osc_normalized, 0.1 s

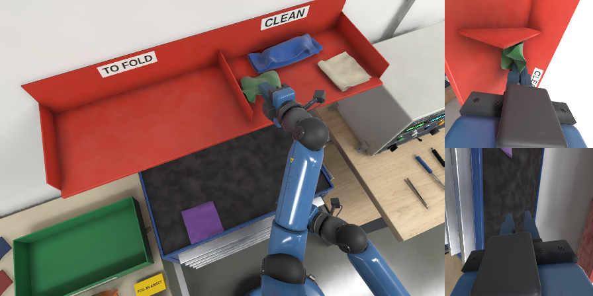R 481 -66 141, 75 39 -53, 47 24 85, 24. L 748 -98 394, 93 0 -37, 37 0 93, 6. Base. Camera 345 178 991, 42 -15 -90, -37 -93 -2

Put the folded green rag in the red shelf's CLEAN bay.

[0.000, 0.000, 0.000, 0.000, 0.000, 0.000, 0.48, -0.010, -0.009, -0.009, 0.000, 0.000, 0.000, 0.87, 0.000, 0.000, 0.000]
